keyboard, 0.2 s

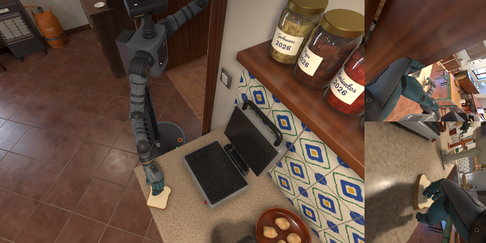R -179 1047 357, -30 87 -38, 79 0 -61, 50, tips 15 15 124, 21 80 125, 4 80 125, -12 80 122, -27 82 109. L 87 442 1052, -64 16 -75, -76 -31 57, 96, tips 15 12 123, 21 -106 124, 4 -106 125, -13 -107 122, -28 -104 102. Camera 1071, -3 81 58, 100 3 0

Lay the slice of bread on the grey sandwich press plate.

R> a11 w16
